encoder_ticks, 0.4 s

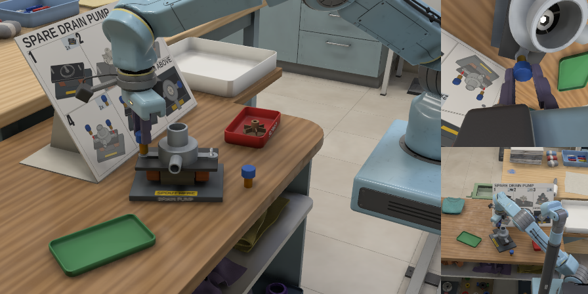R joints -62 54 -40 70 11 79 120, 527 424 108, 1 0 -100, -85 52 -1, 24. Torso joints 507. Camera -48 1151 547, 43 -78 -46, -87 -49 1
1341,2659,1590,2850,2179,2952,3412,24,507

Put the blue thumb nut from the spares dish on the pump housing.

1336,2659,1587,2856,2179,2942,3417,37,507
